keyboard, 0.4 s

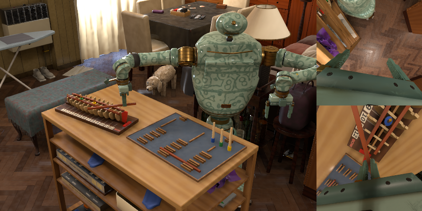R -190 871 1681, 2 100 1, -18 -1 98, 9. L 632 921 1626, 0 100 0, 100 0 0, 110. Base. Camera 1016, 0 47 88, 100 1 0

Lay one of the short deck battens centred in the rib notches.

R> a58 f9 w14 e17 x9
